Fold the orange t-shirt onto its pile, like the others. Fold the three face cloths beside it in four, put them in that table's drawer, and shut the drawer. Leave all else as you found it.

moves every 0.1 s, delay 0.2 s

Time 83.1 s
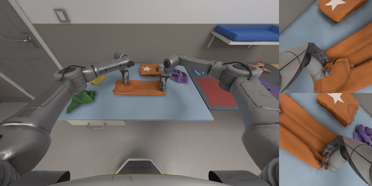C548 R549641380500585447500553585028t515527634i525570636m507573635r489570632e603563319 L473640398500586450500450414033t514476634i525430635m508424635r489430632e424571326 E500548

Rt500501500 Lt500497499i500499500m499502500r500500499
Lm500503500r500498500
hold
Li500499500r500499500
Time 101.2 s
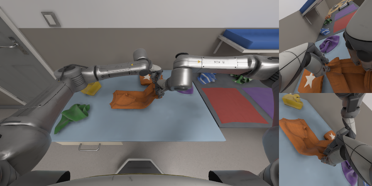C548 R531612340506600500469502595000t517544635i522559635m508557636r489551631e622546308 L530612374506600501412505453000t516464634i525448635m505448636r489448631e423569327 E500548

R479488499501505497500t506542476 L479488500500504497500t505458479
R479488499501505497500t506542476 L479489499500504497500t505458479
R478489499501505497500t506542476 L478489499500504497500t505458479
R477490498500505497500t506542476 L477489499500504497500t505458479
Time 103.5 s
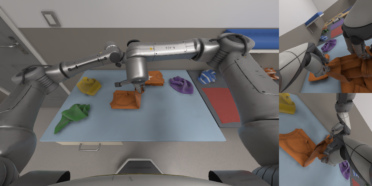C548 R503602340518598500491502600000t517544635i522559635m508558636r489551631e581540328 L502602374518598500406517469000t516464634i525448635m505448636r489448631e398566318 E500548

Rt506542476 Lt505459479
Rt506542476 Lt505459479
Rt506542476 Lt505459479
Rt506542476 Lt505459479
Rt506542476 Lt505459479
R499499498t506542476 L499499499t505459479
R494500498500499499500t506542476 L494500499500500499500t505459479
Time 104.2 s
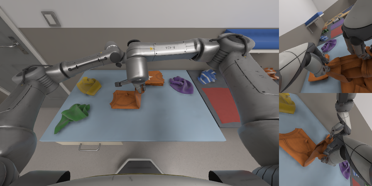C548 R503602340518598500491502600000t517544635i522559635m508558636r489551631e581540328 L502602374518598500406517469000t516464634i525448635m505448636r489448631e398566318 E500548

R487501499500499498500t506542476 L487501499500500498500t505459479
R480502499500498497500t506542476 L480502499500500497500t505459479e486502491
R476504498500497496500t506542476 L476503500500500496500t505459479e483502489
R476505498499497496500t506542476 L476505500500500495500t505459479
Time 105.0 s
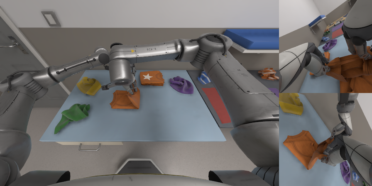C548 R488605340527596500485505599000t517544635i522559635m508558636r489551631e563541330 L487605375527596500409525469000t516464634i525448635m505448636r489448631e386569309 E500548

R480509499500497497500t506542476 L480509499500500496500t505459479
R481509499500497497500t506542476 L481509499500500496500t505459479
R482510499499496496500t506542476 L482510499500500496500t505459479
R482511499498495495500t506542476 L482511499500500495500t505459479
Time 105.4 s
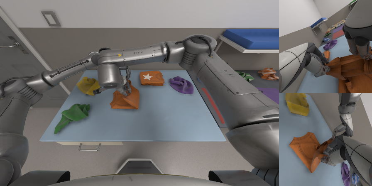C548 R479609340533595500481506598000t517544635i522559635m508557636r489551631e552542330 L479609375533594500410531469000t516464634i525448635m505448636r489448631e381573304 E500548

R482512499498495495500t506542476 L482512500500500495500t505459479
R483514498498495495500t506542476 L483515500500500495500t505459480
R484516498498495495500t506542476 L484516499500500494500t505459480m500514492
R484517499498495495500t506542476 L485517499500500494500t505459480
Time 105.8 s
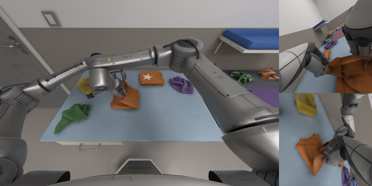C548 R472615340540592500475511596000t517544635i522559635m508557636r489551631e542545329 L471615375540592500413538469000t516464634i525448635m505448636r489448631e378579299 E500548

R485518499498495495500t506542476e480515495 L485518499500500495500t505459480
R486518499498495495500t506542476 L486519499500500495500t505459479
R487518499498495496500t506542476 L487518499500500495500t505459479
R488519499499497496500t506542476 L488518499500500496500t505459479e503515495
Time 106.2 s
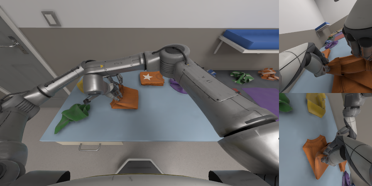C548 R466622340547588500470516594000t517544635i522559635m508557636r489551631e535548327 L465622375546589500416544469000t516464634i525448635m507447637r489448631e377585295 E500548

R489519499500499497500t506542476 L489519499500500497500t505459479e504513496
R489519498501500498500t506542476 L489519500500500497500t505459479e505514497
R491518498501500498500t506542476 L491518500500500497500t505459479e506514497
R494515499t506542476 L494515499500500498500t505459479e506512499
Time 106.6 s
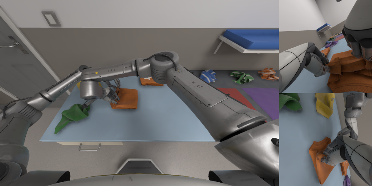C548 R460631340553585500468520593000t517544635i522559635m508557636r489551631e525555324 L460631375552585500419550469000t516464634i525448635m507447637r489448631e377592291 E500548

R496510499500500499500t506542476 L496510499500500499500t505459479i493523488e505508500
Rt506542476 Lt505459479e504504501
Rt506542476 Lt505459479
Rt506542476 Lt506458479
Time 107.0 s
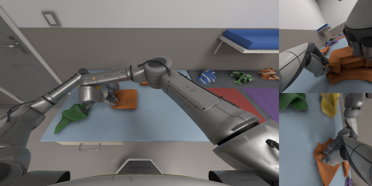C548 R458636339555584500469521593000t517544635i522559635m508557636r489551631e521558322 L457636375554584500420552469000t516464634i525448635m507447637r489448631e379596290 E500548

Rt506542476 L501499499t506458479
Rt506542476 Lt506458479
Rt506542476 Lt506458479
Rt506542476 Lt506458479
Rt506542476 Lt506458479
Rt506542476 Lt506458479
Rt506542476 Lt506458479
Rt506542476 Lt506458479
Rt506542476 Lt506458479
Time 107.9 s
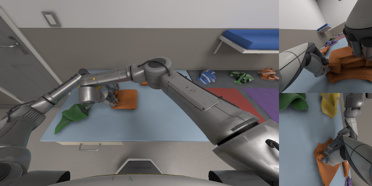C548 R458636340554584500468520593000t517544635i522559635m508557636r489551631e521558322 L457636375554584500420551469000t516464634i525448635m507447637r489448631e379596290 E500548

R501497499t506542476 L502497499t506458479
R503493499t506542476 L503493499t506458479
R505489499t506542476 L505488499501500500500t506458479
R508486499t506542476 L507485499t506458479
R509486499t506542476 L509485499t506458479
R510487499t506542476 L511487499t506458479
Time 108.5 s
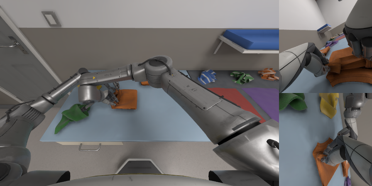C548 R459634340554584500468520593000t517544635i522559635m508557636r489551631e522557322 L458634375554584500420552469000t516464634i525448635m507447637r489448631e378595290 E500548

R511490499t506542476 L511491499t506458479
R512494499t506542476 L512493499t506458479
R513497499t506542476 L513496499501500499500t506458479
R514500499t506542476 L514500500t506458479
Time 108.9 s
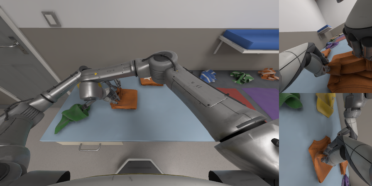C548 R463629340554584500468520593000t517544635i522559635m508557636r489551631e527553325 L463629375554584500420552469000t516464634i525448635m507447637r489448631e378593292 E500548

R512503499t506542476 L512503499t506458479e506502506
R506506499t506542476 L507505499t506458479
R500508499t506542476 L500508499t506458479
R497512499t506542476 L496512499t506458479
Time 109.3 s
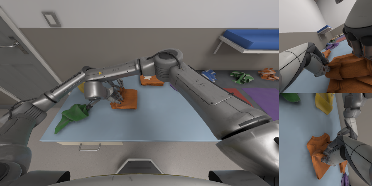C548 R468629340554584500468520593000t517544635i522559635m508557636r489551631e531552326 L467629376555584501421552469000t516464634i525448635m507447637r489448631e380593293 E500548

R495513499t506542476e494514497 L495513499t506458479
R495511499t506542476 L495511499t506458479
R497507499t506542476 L496507499t506458479
R499503499t506542476 Lt506458479
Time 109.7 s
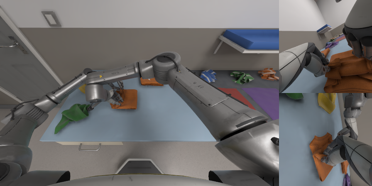C548 R466634340554584500469520593000t517544635i522559635m508557636r489551631e529557325 L466634376555583501421553469000t516464634i525448635m507447637r489448631e381596292 E500548

R500500499t506542476 Lt506458479
Rt506542476 L501500499t506458479
Rt506542476 L501500499t506458479
Rt506542476 Lt506458479
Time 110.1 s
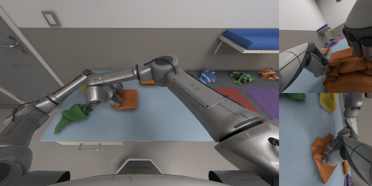C548 R465636340554584500468520593000t517544635i522559635m508557636r489551631e528558325 L465636376555583501421553469000t516464634i525448635m507447637r489448631e381597292 E500548

Rt506542476 Lt506458479
R502497499t506542476 L502496499500500501500t506458479
R504491499500500501500t506542476 L504491499t506458479
R507485499500501502500t506542476 L507484498500500502500t506458479
R510479499501501502500t506542476 L510478498500500503500t506458479
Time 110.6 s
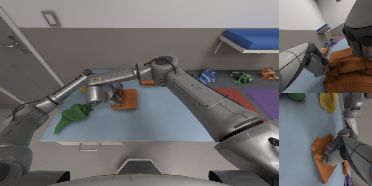C548 R466636340554584500468520593000t517544635i522559635m508557636r489551631e528557325 L465636376555584501420552469000t516464634i525448635m507447637r489448631e381596292 E500548

R513476499501501503500t506542476 L513475499500501503500t506458479
R514476499501501503500t506542476 L514476499500501503500t506458479e500482511
R515478499500501503500t506542476 L515477499500500503500t506458479e500482511
R515479499500502502500t506542476 L515478498500500503500t506458479
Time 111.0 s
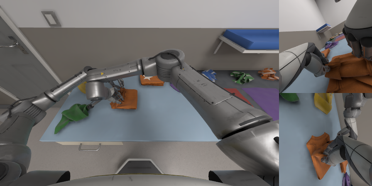C548 R470627340551586501469518593000t517544635i522559635m508557636r489551631e536550328 L469627375551586500418549470000t516464634i525448635m507447637r489448631e379589295 E500548

R516480499500502503500t506542476 L516479498500500504500t506458479
R517481499501502504500t506542476 L517480499500500505500t506458479
R519482499501502505500t506542476 L519481499500500505500t506458479
R521482499501502505500t506542476e527495503 L521481499500500505500t506458479
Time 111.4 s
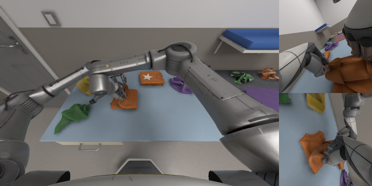C548 R475619339547588500470516594000t517544635i522559635m508557636r489551631e542546329 L474619375547588500416545469000t516464634i525448635m507447637r489448631e379584298 E500548

R522481499501503506500t506542476 L522481499500500506500t506458479e510483515
R523482499500503506500t506542476 L523482499500500507500t506458479e512479516
R524482499501503506500t506542476 L524482499501500506500t506458479
R525487499501503506500t506542476 L525486498501500506500t506458479
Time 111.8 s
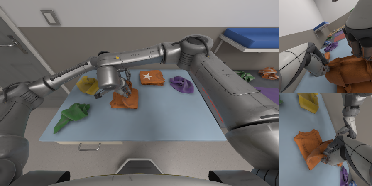C548 R484611339539592500472512595000t517544635i522559635m508557636r489551631e557541330 L483611375539592499412537469000t516464634i525448635m507447637r489448631e383574306 E500548

R525488500501503506500t506542476e532500498 L525486499500500506500t506458479
R525490499500503506500t506542476e533501497 L525490499500500507500t506458479
R526493499500503505500t506542476e533501496 L527493499500500506500t506458479
R528497499501503505500t506542476e534502495 L528496499501500505500t506458479
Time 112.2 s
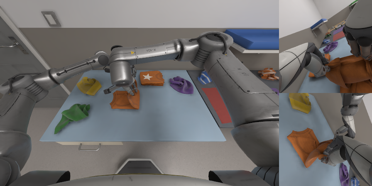C548 R493605339530595500475508596000t517544635i522559635m508557636r489551631e571539330 L493605375530595499409529469000t516464634i525448635m507447637r489448631e390568312 E500548

R529501499501502504500t506542476e535506494 L529501499501500504500t506458479
R529503499500502503500t506542476e532506493 L529503499500500503500t506458479
R524507499500502502500t506542476e527505493 L524507498500500503500t506458479
R514511499500502502500t506542476e515509496 L514510499t506458479
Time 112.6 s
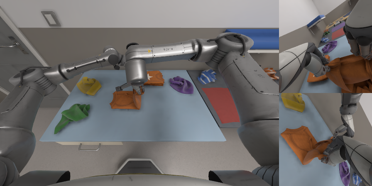C548 R505605340523597500478505597000t517544635i522559635m508557636r489551631e585541327 L504605375523597500407522469000t516464634i525448635m507447637r489448631e399567318 E500548

R505514499t506542476e506511499 L505513499501500501500t506458479
R499514499t506542476 L499513499t506458479
R497513499t506542476 L497513498t506458479
Rt506542476 L498506499t506458479
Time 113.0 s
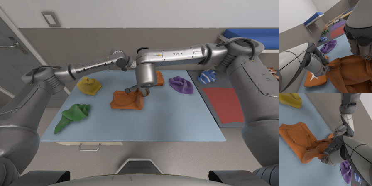C548 R510611339521598499480505598000t517544635i522559635m508557636r489551631e589544326 L509610375521598500407520469000t516464634i525448635m507447637r489448631e402569319 E500548

Rt506542476 Lt506458479
Rt506542476 Lt506458479
Rt506542476 Lt506458479
Rt506542476 Lt506458479
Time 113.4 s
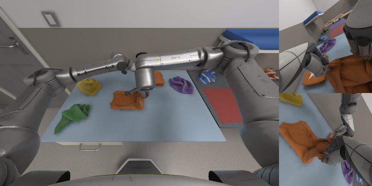C548 R509613339521598499480505598000t517544635i522559635m508557636r489551631e588545326 L509613375521598500407520469000t516464634i525448635m507447637r489448631e402570319 E500548

R500499499501500500500t506542476 Lt506458479
Rt506542476 Lt506458479
Rt506542476 Lt506458479
R499497499t506542476 L499497498t506458479
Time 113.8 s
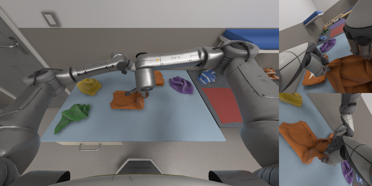C548 R509613339521598500480504598000t517544635i522559635m508557636r489551631e588545326 L509613375521598500407520469000t516464634i525448635m507447637r489448631e402570319 E500548

R496491498t506542476 L496491499t506458479
R492485498500500499500t506542476 L492485499499500499500t506458479
R488482498t506542476 L488481499t506458479
R485483498500500498500t506542476 L485483499500500498500t506458479
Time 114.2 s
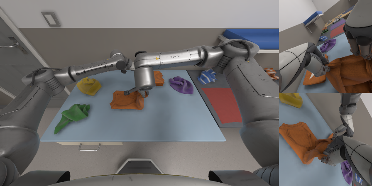C548 R507610339522598500480504598000t517544635i522559635m508557636r489551631e586543327 L507610375521598500407520469000t516464634i525448635m507447637r489448631e400568319 E500548

R484489498500500497500t506542476 L483489499500500497500t506458479
R482495499500499496500t506542476 L481496499500500496500t506458479
R480501499499498496500t506542476 L480501499500500496500t506458479
R478505499499497496500t506542476 L479506499500500496500t506458479
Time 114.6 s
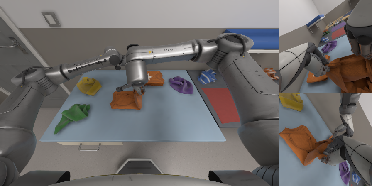C548 R501605339526597500480505598000t517544635i522559635m508557636r489551631e578540329 L500605375525597500408524469000t516464634i525448635m507447637r489448631e394567316 E500548

R477508499500498496500t506542476 L478508499500500495500t506458479
R477510498500498495500t506542476 L477510499500500495500t506458479
R478511498500497495500t506542476 L477511499500500495500t506458479
R479512499500497496500t506542476 L479512499500500495500t506458479
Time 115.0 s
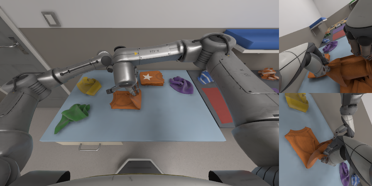C548 R491608339532595500477508597000t517544635i522559635m508557636r489551631e565541330 L491608375532595500410531469000t516464634i525448635m507447637r489448631e387572310 E500548

R481512499499498496500t506542476 L481512499500500496500t506458479e490510489
R482513499499498495500t506542476 L482512499500500496500t506458479
R482513499499498495500t506542476 L482514499500500495500t506458479
R482515499499497496500t506542476 L482515499500500495500t506458479
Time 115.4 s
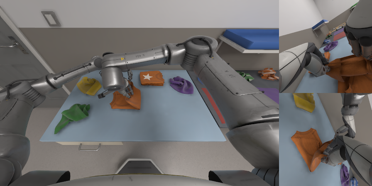C548 R484613339538592500474511596000t517544635i522559635m508557636r489551631e556543330 L483613375538593500412536469000t516464634i525448635m507447637r489448631e383575305 E500548

R483516499499497496500t506542476e477515498 L483516499500500495500t506458479
R485517498500497495500t506542476 L485517499500500495500t506458479
R486518498500498495500t506542476 L486518499500500495500t506458479
R487519499499498496500t506542476 L487519498500500496500t506458479
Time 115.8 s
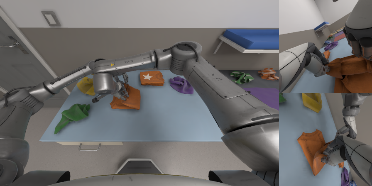C548 R476621339546589500471515595000t517544635i522559635m508557636r489551631e543548329 L475621375546589500416544469000t516464634i525448635m507447637r489448631e380583299 E500548

R488519499499498497500t506542476 L489519499500500496500t506458479
R489519499499498497500t506542476 L490519499500500497500t506458479
R491520499499498497500t506542476 L491520499500500497500t506458479
R492518499500498498500t506542476 L492518499500500498500t506458479
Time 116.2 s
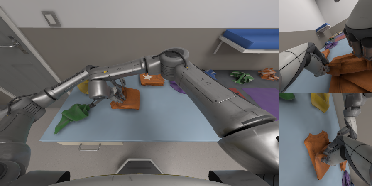C548 R471628339551586500470518594000t517544635i522559635m508557636r489551631e536552328 L471628375551586500418548469000t516464634i525448635m507447637r489448631e380589296 E500548

R495514499500498499500t506542476 L495515499500500498500t506458479e505510498
R497509499t506542476 L497509499t506458479e504506500
R500504499500500500500t506542476 Lt506458479e503503501
Rt506542476 L500500499t506458479
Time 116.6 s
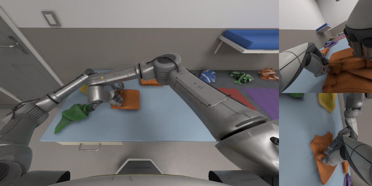C548 R468636339554584500468520593000t517544635i522559635m508557636r489551631e530557325 L467636375554584500420551469000t516464634i525448635m507447637r489448631e381595293 E500548

Rt506542476 Lt506458479
Rt506542476 Lt506458479
Rt506542476 L501499499t506458479
Rt506542476 Lt506458479
R500498499t505538479i499480490m497486493r500502500 L500498499t505461482i494520489m498512492r500499500
R498497499t502520490i500492496m498497497r500509501 L498497499t502477492i498506496m499501496r500491501
R497496499t499495498i502506499m500510500r500515501 L498496499t499499499i500488501m499489498r500486501
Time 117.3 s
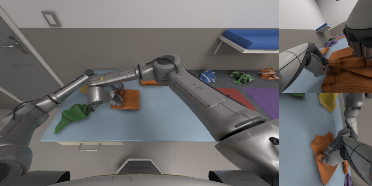C548 R468636339554584500468520593000t517544635i522559635m508557636r489551631e530557325 L467636375554584500420551469000t516464634i525448635m507447637r489448631e381595293 E500548

Rt497484500i504512500m502517500r500516500 Lt499509500i500482501m500483499r500484500
Rt497481501i503513501m501517500 Lt498512501i500479500m499484499
Rr500508499 L501499499t498511501i499486499m500489500r500491499
Rt499495501i500503501m500502500 Lt499504500i499496499m500496500
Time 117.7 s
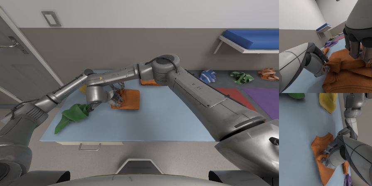C548 R467635339554584500469520593015t516537633i524568634m507568636r489567632e529557325 L466635375554584500420551469015t516465633i525434636m507433635r489434632e381595293 E500548

Ri499499500 Li500502500m500500501
Rt500501500 Lt500499500
Ri500499500 Lm500501500
hold
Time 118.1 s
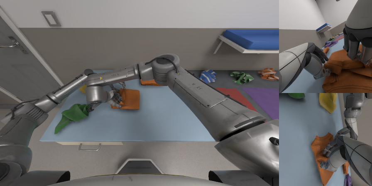C548 R467635339554584500469520593028t515528634i525573636m507573635r489573631e529557325 L466635375554584500420551469028t515472634i525427636m506427635r489427631e380595293 E500548

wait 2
R494499499 L493499499
R487499499 L485499499
R481498498500500501500 L478498499
R480496499500500504500 L476496499500500502500
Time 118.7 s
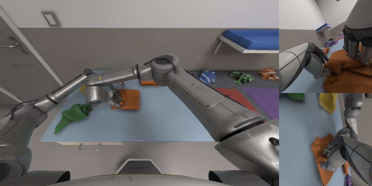C548 R465635339554584500469520593028t515528634i525573636m507573635r489573631e528557325 L464636375554584500420551469028t515471634i525427636m506427635r489427631e380595292 E500548

R482491499500500509500e501502500 L478491498500501505500
R487484499500500514500e513500505 L482484499500500508500e489478502
R498476499500500516500e527495510 L493476498500500511500e489470506
R508471499500500516500 L504470498500500514500
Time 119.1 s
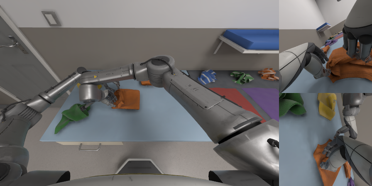C548 R456632339544590500467517593028t515528634i525573636m507573635r489573631e526557324 L453632375549587500417546469028t515471634i525427636m506427635r489427631e375590290 E500548

R516471499500500516500 L511470498500500516500
R520473499500500515500 L513471498500500515500
R521481499500500512500 L513480498500500512500
R521489499500500508500 L513488498500500509500
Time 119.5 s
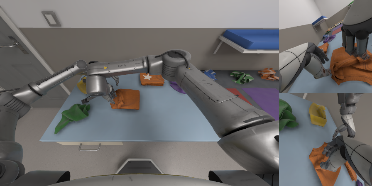C548 R460621339522598500463508593028t515528634i525573636m507573635r489573631e543552329 L455621375529596500409528469028t515471634i525427636m506427635r489427631e372575295 E500548

R522494499500500505500 L513493499500500507500
R524495499499500503500 L515494499500501505500
R526495499499500503500 L516494498500501505500
R528495499500500504500e534503500 L517495498501500505500
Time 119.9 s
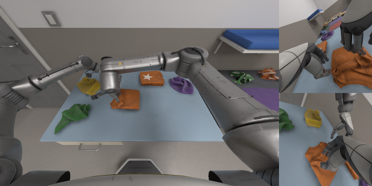C548 R467618339513599501463504593028t515528634i525573636m507573635r489573631e553552330 L459618375519598500407518469028t515471634i525427636m506427635r489427631e374571298 E500548

R530496498500500504500e535505499 L517496498501500505500e510492512
R531497498500500503500 L518496498500500505500e512493513
R533497498500500503500 L518496499500500506500
R534497498499500503500 L519498498500500506500
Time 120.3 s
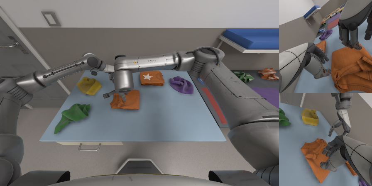C548 R478616339508600500462503593028t515528634i525573636m507573635r489573631e568552330 L465616374512599500405511469028t515471634i525427636m506427635r489427631e377568302 E500548

R537498498499500504500 L520497499500500505500
R538499498500500504500 L521498499500500505500
R533499498 L518498499501500504500
R523499498500500502500 L513498498501500503500
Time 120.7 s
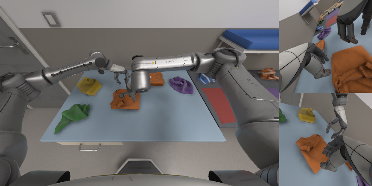C548 R493616338502600500462501593028t515528634i525573636m507573635r489573631e585552327 L473616374504600499405503469028t515471634i525427636m506427635r489427631e383567307 E500548

R512499498 L506499499
L502499499
hold
hold
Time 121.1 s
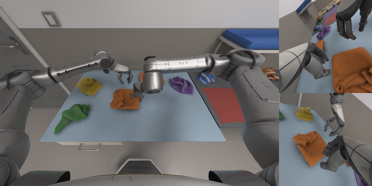C548 R501616338500600500462499593028t515528634i525573636m507573635r489573631e597551323 L477616374500600500405500469028t515471634i525427636m506427635r489427631e386566311 E500548

hold
R500501500500497500500t500499500i500501500m500501500r500502500 L508501498499501501500t500502500i500498500m500498500r500498500
R500503500501493500500i500502500m500502500 L516503497499502502500
R500506501501489501500t500499500r500502500 L524506496500503503500
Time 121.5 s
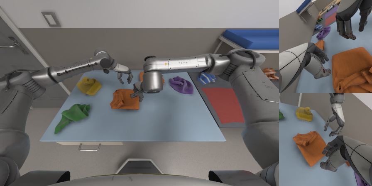C548 R501616338500600500462500592028t515528634i525573636m507573635r489573631e597551323 L477616374500600500405500469028t515471634i525427636m506427635r489427631e387566311 E500548

R500509501501486501500t500499500 L527509496500503503500
R500512500502485502500 L527512496499504503500
R500515500502485502500 L525514496499504503500
R500516500502485502500 L522516496499504504500
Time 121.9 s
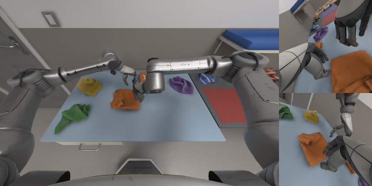C548 R500619339499600502446498584031t515527634i525575636m507575635r489575631e600552322 L487619373496600499404496474032t515473634i525425636m506425635r489425631e393568315 E500548

R500517500502485501500 L519517496500504504500
R500518500501485501500 L515518497500504503500
R500520499501485502500 L512519497499504503500e517506506
R500522499501489502500 L509521498e515507505
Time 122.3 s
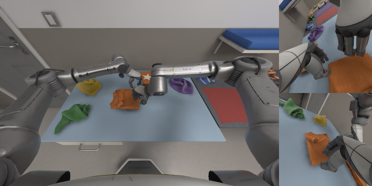C548 R500626339497600504429495570032t515527634i525575636m507575635r489575631e604556320 L495627372490599498403490480032t515473634i525425636m506425635r489425631e402571319 E500548

R500524499500493501500 L507523498500501502500
R500521499500496500500 L504521498
R500516498500497500500 L502516499
R499508499 L500508499
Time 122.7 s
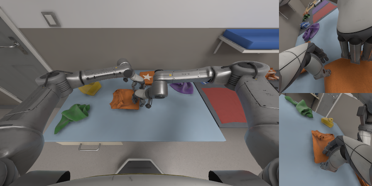C548 R500636339495600504420494559032t515527634i525575636m507575635r489575631e606560318 L499636371487599497402486483032t515473634i525425636m506425635r489425631e408574321 E500548

L500502498
R500499499
hold
hold
